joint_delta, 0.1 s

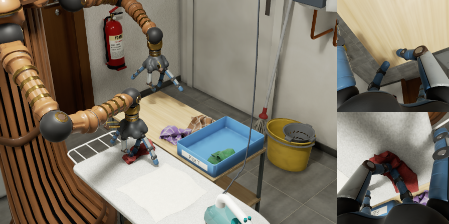R joints 40 65 -112 115 60 -81 8, 499 -63 903, -3 2 -100, 28 96 1, 0, tips 0 -17 177, 126 0 172, 0 2 177, -125 0 173. L joints 92 77 -116 132 63 -81 127, 417 412 979, 0 0 -100, -15 -99 0, 34, tips 0 27 179, 146 0 157, 0 -27 179, -146 0 158. Torso joints 490. Base. Camera 1269 -1575 2124, -32 80 -52, 93 36 -2

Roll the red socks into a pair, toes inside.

R495508512508515484505500t500520488i496500502m500470475r506500503 L500500500500500500500501i500500500m500500500r500500500 B500500500
